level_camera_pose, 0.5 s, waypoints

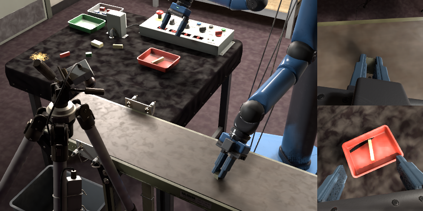R 43 968 1899, -45 79 -42, -67 0 74, 94. L 182 1037 1026, -47 77 -43, -68 0 73, 17. Camera 1114, -1 60 80, 100 1 0
R511742725455579458433500574094 L546759506453577457432500573017

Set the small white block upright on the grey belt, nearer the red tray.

R511742725455579458433501574094 L544755508453577457432500573000
